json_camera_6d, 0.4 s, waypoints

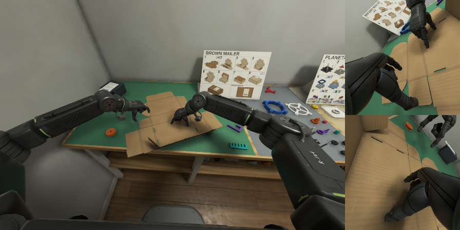R 44 50 652, 6 68 73, -98 -10 17, 54, tips 15 -3 105, 13 90 104, 5 37 63, -8 34 56, -17 33 50. L -159 4 610, 10 61 78, -74 57 -35, 47, tips 13 1 104, 12 -80 105, 5 -37 62, -9 -33 56, -18 -33 51. Base. Head 2 47. Camera 525, 0 -68 -73
{"right": {"position": [0.044, 0.050, 0.652], "rotation": [-0.186, 0.723, -0.665, -0.981, -0.096, 0.170], "gripper": 0.054, "thumb": [0.015, -0.003, 0.105], "index": [0.013, 0.090, 0.104], "middle": [0.005, 0.037, 0.063], "ring": [-0.008, 0.034, 0.056], "little": [-0.017, 0.033, 0.050]}, "left": {"position": [-0.159, 0.004, 0.610], "rotation": [0.663, 0.545, -0.514, -0.742, 0.574, -0.348], "gripper": 0.047, "thumb": [0.013, 0.001, 0.104], "index": [0.012, -0.080, 0.105], "middle": [0.005, -0.037, 0.062], "ring": [-0.009, -0.033, 0.056], "little": [-0.018, -0.033, 0.051]}, "base": [0.000, 0.000, 0.000], "head": [0.036, 0.822]}

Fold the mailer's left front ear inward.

{"right": {"position": [0.041, 0.050, 0.653], "rotation": [-0.194, 0.718, -0.668, -0.968, -0.030, 0.249], "gripper": 0.057, "thumb": [0.012, -0.010, 0.103], "index": [0.011, 0.083, 0.105], "middle": [0.005, 0.037, 0.063], "ring": [-0.008, 0.034, 0.056], "little": [-0.018, 0.033, 0.050]}, "left": {"position": [-0.181, -0.040, 0.703], "rotation": [0.625, 0.569, -0.535, -0.758, 0.607, -0.239], "gripper": 0.048, "thumb": [0.012, 0.002, 0.104], "index": [0.012, -0.080, 0.105], "middle": [0.005, -0.036, 0.063], "ring": [-0.008, -0.033, 0.056], "little": [-0.017, -0.033, 0.050]}, "base": [0.000, 0.000, 0.001], "head": [0.035, 0.822]}
